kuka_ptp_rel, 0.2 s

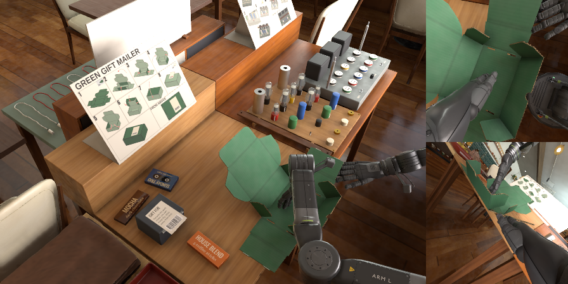R joints 18 73 -46 124 18 -22 36, 416 -236 762, 35 12 -93, 72 60 35, 29, tips 56 104 74, 27 140 100, 5 154 102, -17 145 97, -40 123 86. L joints 83 17 -79 76 83 -95 26, 472 48 845, -58 28 -76, -62 45 64, 30, tips 55 -104 74, 27 -143 97, 4 -154 101, -17 -142 101, -39 -123 85. Torso joints 230. Base. Camera 307 773 1858, 43 -56 -70, -79 -61 0

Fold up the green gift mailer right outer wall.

R: PTP_REL {A1 13.55, A2 2.83, A3 -11.09, A4 -1.92, A5 19.65, A6 2.58, A7 -15.34}
R: GRIP(29.6)
R: SET_index({index_x -0.5, index_y 1.5, index_z -0.8})
L: GRIP(14.5)
L: SET_middle({middle_x 0.2, middle_y 1.6, middle_z 0.5})
